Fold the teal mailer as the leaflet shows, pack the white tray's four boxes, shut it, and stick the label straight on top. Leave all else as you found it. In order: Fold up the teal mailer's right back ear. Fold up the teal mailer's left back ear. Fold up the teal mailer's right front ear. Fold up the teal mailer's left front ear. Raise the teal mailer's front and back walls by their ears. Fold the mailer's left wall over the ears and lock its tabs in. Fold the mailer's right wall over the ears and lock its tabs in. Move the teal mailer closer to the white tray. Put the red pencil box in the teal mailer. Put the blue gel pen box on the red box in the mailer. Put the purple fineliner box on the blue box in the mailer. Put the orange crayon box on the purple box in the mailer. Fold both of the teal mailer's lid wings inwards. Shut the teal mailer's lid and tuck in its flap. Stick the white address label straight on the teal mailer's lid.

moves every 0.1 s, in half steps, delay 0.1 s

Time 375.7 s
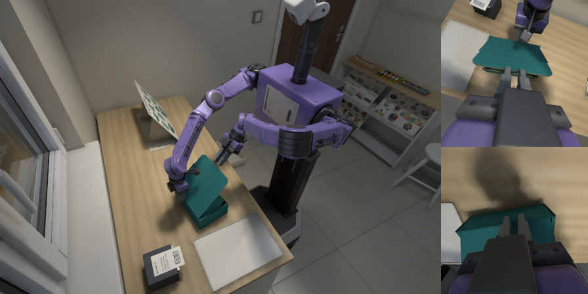C543 R459731406500600499443500582018e495645475 L501693426445574462443500582018e557615376

L487518490
L485518491
L491518493
L501524502499500503500
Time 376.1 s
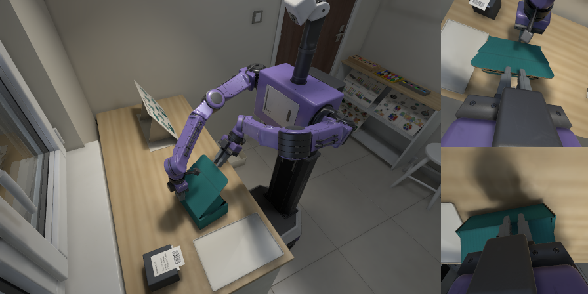C543 R459731406500600499443500582018e495645475 L499696425445574462443500582018e556617376

L512534508497500503500e485522510
L515542511496500506500e480522519
L512544508495500509500e479524522
L509548507493500509500e476526525
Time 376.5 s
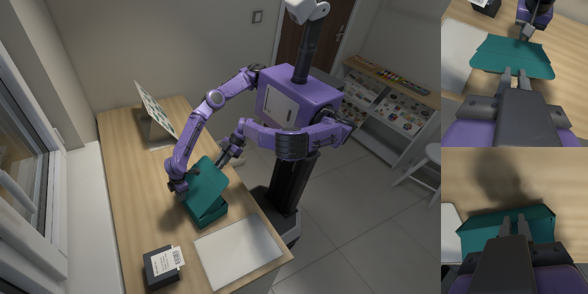C543 R459731406500600499443500582018e495645475 L501700426444573461443500582018e554619378

L506548504492500512500e474528528
L500550500490500513500e473530530
L497552497490500513500e475536529
L489552494488500513500e483560511
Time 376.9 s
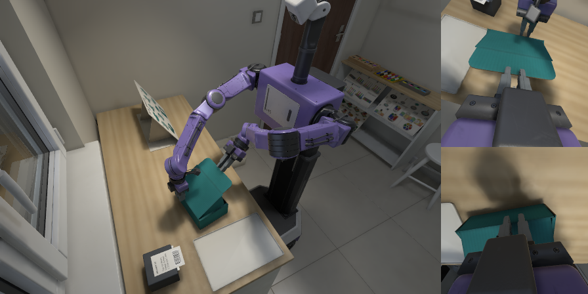C543 R459731406499600499443500582018e495645475 L504707429439567458443499582018e550623383

L485552491489500515500e497602486
L480552487489500515500e511622474
L480550487491500515500e518616475
L479546485492500512500e513580490
